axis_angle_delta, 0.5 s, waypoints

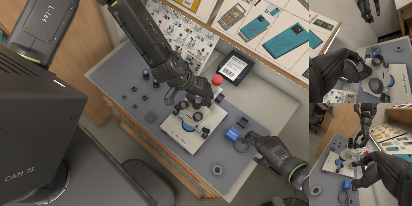R 407 -232 269, 9 24 -97, 36 90 26, 45, tips 12 11 104, 20 68 105, 5 68 105, -8 34 55, -18 33 50. L 434 -22 253, 2 0 -100, -63 78 -2, 24, tips 13 -21 104, 21 -57 105, 6 -58 105, -8 -34 50, -18 -33 45. Base. Camera 144 -141 883, 28 32 -91, 68 -73 -5

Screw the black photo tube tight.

right position: 0.0 -0.1 0.0; gripper: 4.5; thumb: 0.0 -0.1 0.0; middle: 0.0 0.0 0.0; ring: 0.0 0.0 -0.1; little: 0.1 0.0 -0.1
left position: 0.0 -0.1 0.2; rotation: 0.02 0.00 -1.00 30.0; gripper: 0.8; thumb: 0.3 -3.3 -1.5; index: -0.3 1.6 -0.5; middle: -0.1 1.5 -0.7; ring: 0.0 -0.1 -0.2; little: 0.0 -0.1 -0.1
base: 0.0 0.0 0.0
